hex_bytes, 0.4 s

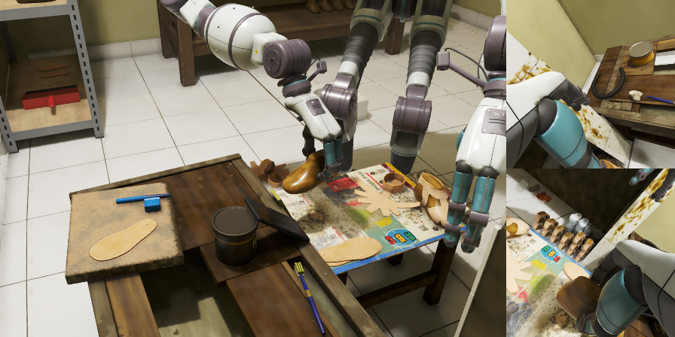R 151 594 906, 0 100 -1, 50 -1 -87, 42, tips 22 25 153, 29 87 154, 6 89 155. L 317 449 565, 0 100 0, 40 0 92, 119, tips 21 13 152, 30 -130 154, 6 -130 154. Camera 1072, 0 55 83, 100 0 0

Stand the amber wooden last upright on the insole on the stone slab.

3BB60478E804801709C597F07FF8008008008008008008007FF800800800800800000800800800800800800800800800
